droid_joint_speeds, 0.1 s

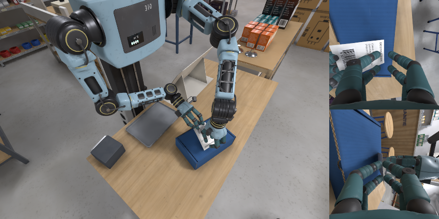R joints 0 3 -67 86 116 70 -86, 397 33 950, 90 -7 -43, 42 -12 90, 0, tips 19 -11 130, 19 4 131, -19 6 130, -19 -9 130. L joints 74 3 -114 61 88 -61 -134, 485 6 935, 0 0 -100, 96 -27 0, 15, tips 18 16 131, 19 -15 131, -19 -16 131, -19 16 131. Torso joints 901. Base. Camera 598 -384 1566, -48 47 -74, 74 67 -6

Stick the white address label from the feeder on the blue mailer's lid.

[-0.03, -0.05, 0.11, -0.04, 0.32, -0.11, -0.11, 1.00, 0.000, 0.000, 0.000, 0.000, 0.000, 0.000, 0.000, 0.000, 0.000, 0.000, 0.000, 0.000, 0.00, 0.00, 0.00, -0.01, 0.00, 0.00, -0.01, 0.86, 0.000, 0.000, 0.000, 0.000, 0.000, 0.000, 0.000, 0.000, 0.000, 0.000, 0.000, 0.000, 0.000, 0.000, 0.000, 0.00]
